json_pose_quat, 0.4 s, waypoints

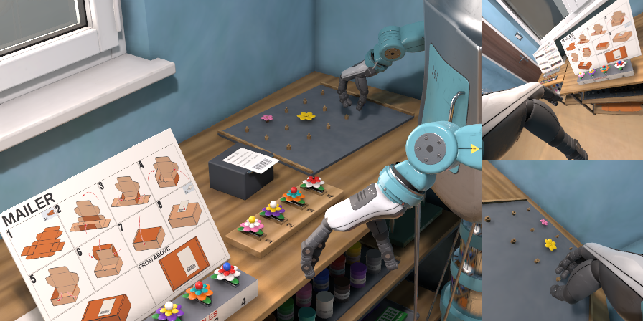R 142 -588 75, 0 0 -100, 58 -81 0, 23, tips 15 28 124, 24 66 125, 7 66 125. L 408 387 294, 0 0 -100, -99 12 0, 96, tips 15 12 123, 21 -106 124, 4 -106 125. Base. Camera 654 1257 971, -9 -87 -49, -99 13 -4
{"right": {"position": [0.142, -0.588, 0.075], "rotation": [0.001, -0.952, -0.305, 0.000], "gripper": 0.023, "thumb": [0.015, 0.028, 0.124], "index": [0.024, 0.066, 0.125], "middle": [0.007, 0.066, 0.125]}, "left": {"position": [0.408, 0.387, 0.294], "rotation": [0.002, -0.664, 0.748, 0.001], "gripper": 0.096, "thumb": [0.015, 0.012, 0.123], "index": [0.021, -0.106, 0.124], "middle": [0.004, -0.106, 0.125]}, "base": [0.000, 0.000, 0.000]}

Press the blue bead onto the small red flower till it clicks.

{"right": {"position": [0.080, -0.711, 0.057], "rotation": [0.001, -0.962, -0.275, 0.003], "gripper": 0.022, "thumb": [0.015, 0.027, 0.124], "index": [0.024, 0.065, 0.125]}, "left": {"position": [0.408, 0.387, 0.293]}}
